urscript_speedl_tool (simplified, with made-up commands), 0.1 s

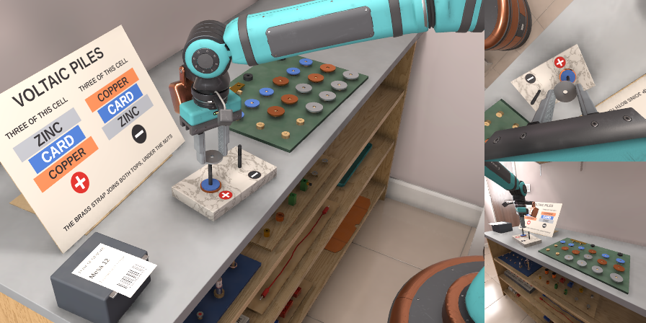R -54 668 942, 0 100 1, -83 0 -55, 40. Camera 775, 0 59 81, 100 -1 0

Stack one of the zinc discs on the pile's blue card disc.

speedl(in_tool([0.000, 0.000, 0.000, 0.00, 0.00, 0.00]), a=5)
rq_move(185)
